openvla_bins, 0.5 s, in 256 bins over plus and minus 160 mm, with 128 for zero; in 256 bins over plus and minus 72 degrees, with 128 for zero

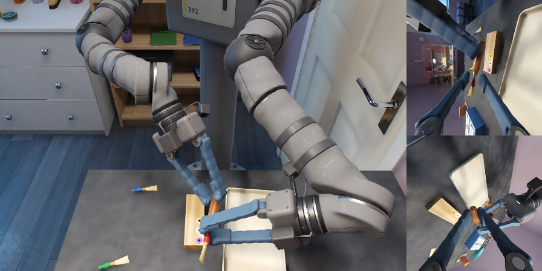R 20 118 618, 48 87 5, 72 -36 -59, 16. L 17 173 570, -88 26 39, 45 71 55, 24. Camera 609, 0 -71 -70

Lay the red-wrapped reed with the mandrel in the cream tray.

130 128 129 128 126 129 0 176 119 85 128 128 128 49
